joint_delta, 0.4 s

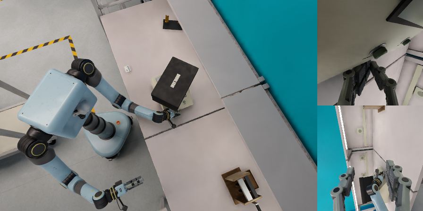R joints 23 24 108 -108 62 55, 592 -189 1043, 66 72 -23, -16 -17 -97, 62. L joints 29 -6 80 -43 -73 141, 638 325 832, 50 57 -66, 42 51 75, 0. Torso joints 416. Camera 649 -56 2103, -13 28 -95, 92 40 -1

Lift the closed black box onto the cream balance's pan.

R499500504498500503500 L459535566519470477500
